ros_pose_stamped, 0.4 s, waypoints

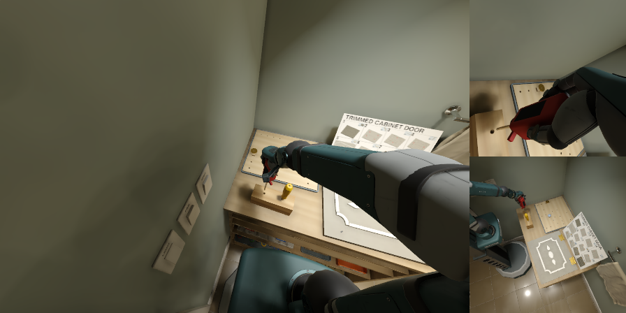R 412 173 273, 6 -12 -99, 82 58 -2, 36, tips 18 20 124, 24 70 126, 6 71 125. Base. Camera 13 194 816, 60 18 -78, 28 -96 0
pose: {position: {x: 0.4125, y: 0.1730, z: 0.2731}, orientation: {x: 0.458, y: 0.886, z: -0.038, w: 0.055}}
gripper: {position: 0.0356}
thumb: {thumb_x: 0.0177, thumb_y: 0.0198, thumb_z: 0.1242}
index: {index_x: 0.0242, index_y: 0.0696, index_z: 0.1256}
middle: {middle_x: 0.0060, middle_y: 0.0712, middle_z: 0.1252}
base: {forward: 0.0000, left: 0.0000, turn_left: 0.000}

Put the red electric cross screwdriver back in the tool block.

pose: {position: {x: 0.4148, y: 0.1728, z: 0.2357}, orientation: {x: 0.454, y: 0.888, z: -0.044, w: 0.055}}
gripper: {position: 0.0201}
thumb: {thumb_x: 0.0226, thumb_y: 0.0611, thumb_z: 0.1080}
index: {index_x: 0.0197, index_y: 0.0374, index_z: 0.1116}
middle: {middle_x: 0.0058, middle_y: 0.0606, middle_z: 0.1220}
